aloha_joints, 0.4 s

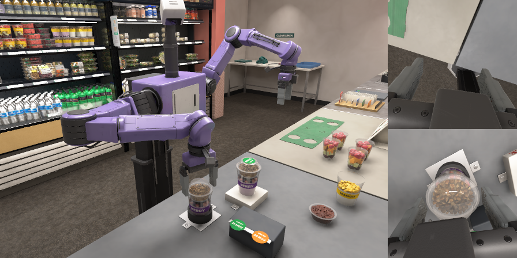R joints 111 79 69 126 -53 -106 -76, 405 -308 121, 0 0 -100, 42 91 0, 94. L joints 164 31 19 100 -8 -90 48, 480 280 292, 0 0 -100, 0 -100 0, 94. Torso joints 766. Base. Camera 797 -885 589, -54 76 -36, 82 58 -1
[2.864, 0.535, 0.323, 1.744, -0.139, -1.578, 0.844, 1.00, 1.943, 1.386, 1.203, 2.195, -0.932, -1.854, -1.321, 1.00, 0.766, 0.000, 0.000, 0.000]

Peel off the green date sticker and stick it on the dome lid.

[2.863, 0.533, 0.324, 1.743, -0.138, -1.578, 0.845, 1.00, 2.004, 1.445, 1.268, 2.069, -0.789, -1.811, -1.577, 1.00, 0.766, 0.000, 0.000, 0.000]
